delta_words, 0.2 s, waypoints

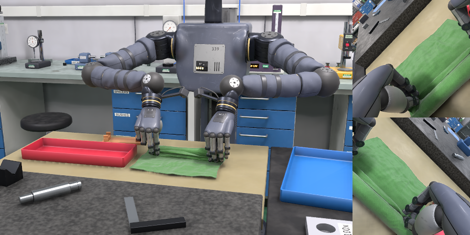R -71 420 1178, 0 100 0, -9 0 -100, 0, tips 16 33 123, 24 45 124, 6 43 123, -10 43 56, -22 42 51. L 106 420 1127, 0 100 0, 44 0 90, 0, tips 14 -38 126, 22 -50 126, 4 -48 126, -12 -47 122, -27 -49 109. Base. Camera 1238, 0 26 97, 100 1 0

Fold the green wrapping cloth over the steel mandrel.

R left 1 down 1 tipnear 1t501517494i496493497m499494496r500500500l501499501 L down 1 tipaway 0t503473489i499512495m500508496r500500500l500499500 B500500500
